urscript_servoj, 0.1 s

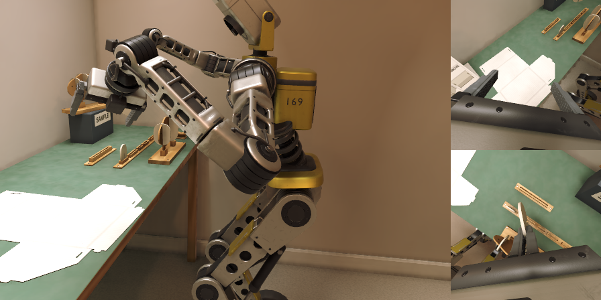R joints 88 52 -66 97 -88 91 -2, 502 -218 252, 24 26 -94, 73 -69 0, 4. L joints -19 64 55 121 105 -85 137, 363 369 276, 57 -50 -65, -79 -55 -27, 110. Torso joints 326. Base. Camera -3 1155 443, 11 -95 -28, -99 -13 4
servoj([1.5301, 0.9067, -1.1580, 1.6888, -1.5370, 1.5902, -0.0320]) # right
rq_move(246) # right
servoj([-0.3279, 1.1239, 0.9537, 2.1040, 1.8312, -1.4922, 2.3971]) # left
rq_move(0) # left
set_torso([0.326])
set_base([0.000, 0.000, 0.0000])

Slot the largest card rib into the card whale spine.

servoj([1.5568, 0.9435, -1.1519, 1.8005, -1.5586, 1.6151, 0.2064]) # right
rq_move(255) # right
set_base([0.000, 0.000, -0.0002])
